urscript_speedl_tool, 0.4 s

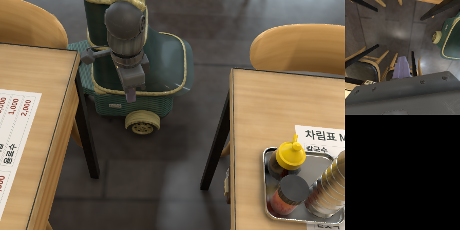R -51 773 557, 3 99 -11, -31 11 94, 0. Camera 1550, 5 83 55, 100 -6 0

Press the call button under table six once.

speedl(in_tool([-0.126, -0.214, 0.063, 0.82, -0.38, -0.37]), a=5)
rq_move(255)
